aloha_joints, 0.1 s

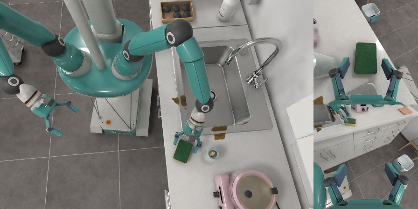R joints -19 7 118 32 31 94, 453 -5 1125, 35 67 -65, 93 -31 18, 96. L joints 44 17 106 45 33 78, 485 464 959, 62 -21 -76, -32 -95 0, 84. Torso joints 536. Camera 646 341 1920, -35 -2 -94, -7 100 1
[0.765, 0.291, 1.857, 0.778, 0.580, 1.355, 0.87, -0.338, 0.118, 2.054, 0.559, 0.534, 1.649, 1.00, 0.536]

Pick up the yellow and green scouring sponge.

[0.743, 0.332, 1.851, 0.811, 0.540, 1.331, 0.79, -0.338, 0.117, 2.054, 0.560, 0.535, 1.649, 1.00, 0.536]
